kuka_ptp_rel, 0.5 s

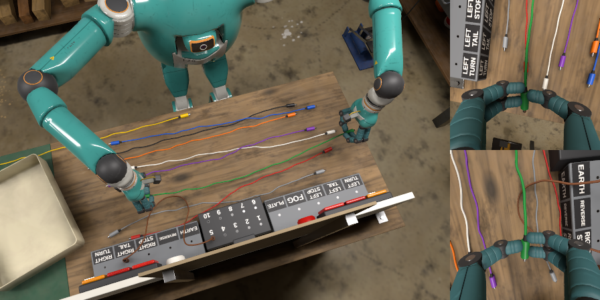R joints 105 75 -80 85 -76 74 -142, 591 -286 74, 13 17 -98, 99 -10 11, 4, tips 0 -11 128, 12 10 130, -12 11 129. L joints 122 83 -106 82 -59 68 -159, 575 362 99, 12 -22 -97, -99 -10 -10, 4, tips 0 11 129, 12 -8 130, -12 -11 130. Torso joints 419. Base. Camera 879 -145 1110, -33 11 -94, 29 96 1

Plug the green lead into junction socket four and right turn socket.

R: PTP_REL {A1 -8.13, A2 10.42, A3 7.32, A4 -0.16, A5 9.95, A6 -19.38, A7 -1.75}
R: GRIP(0.0)
L: PTP_REL {A1 -0.74, A2 -1.55, A3 5.06, A4 5.67, A5 10.31, A6 -19.65, A7 9.47}
L: GRIP(0.0)
SET_torso({t1 -0.9})
